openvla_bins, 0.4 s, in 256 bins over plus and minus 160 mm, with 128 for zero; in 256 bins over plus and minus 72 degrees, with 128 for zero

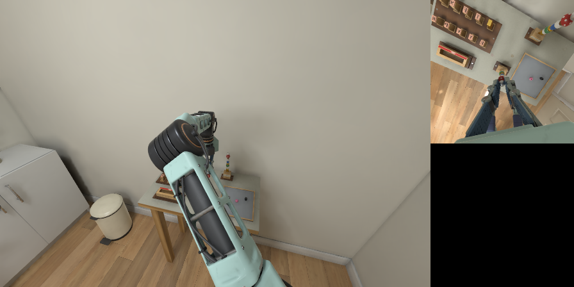R -38 138 822, 0 86 52, 89 -24 38, 15. Base. Camera 755, 0 -85 -52

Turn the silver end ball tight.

128 128 128 128 129 129 56 128 128 128
